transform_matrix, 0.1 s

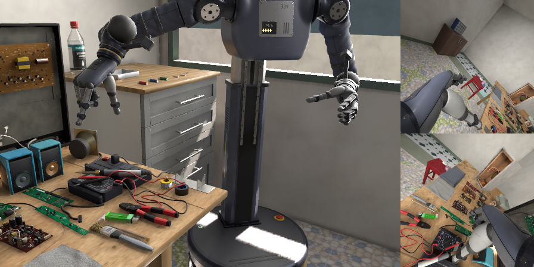R 405 -570 939, 0 0 -100, 69 -72 0, 72, tips 15 -12 123, 16 105 124, 6 44 75, -10 40 66, -21 39 59. L 407 39 943, 22 -95 -23, -97 -23 4, 96, tips 15 12 123, 21 -106 124, 4 -106 125, -13 -107 122, -28 -104 102. Camera 1251 -515 1170, -92 22 -32, 22 98 2
right matrix: 0.722 0.692 -0.003 0.405 0.692 -0.722 0.001 -0.570 -0.002 -0.003 -1.000 0.939; gripper: 0.072; thumb: 0.015 -0.012 0.123; index: 0.016 0.105 0.124; middle: 0.006 0.044 0.075; ring: -0.010 0.040 0.066; little: -0.021 0.039 0.059
left matrix: 0.088 -0.972 0.219 0.407 -0.213 -0.233 -0.949 0.039 0.973 0.037 -0.228 0.943; gripper: 0.096; thumb: 0.015 0.012 0.123; index: 0.021 -0.106 0.124; middle: 0.004 -0.106 0.125; ring: -0.013 -0.107 0.122; little: -0.028 -0.104 0.102

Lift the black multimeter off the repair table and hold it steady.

right matrix: 0.722 0.692 -0.003 0.406 0.692 -0.722 0.001 -0.570 -0.002 -0.003 -1.000 0.920; index: 0.016 0.106 0.124
left matrix: 0.089 -0.972 0.219 0.407 -0.213 -0.233 -0.949 0.039 0.973 0.037 -0.228 0.924
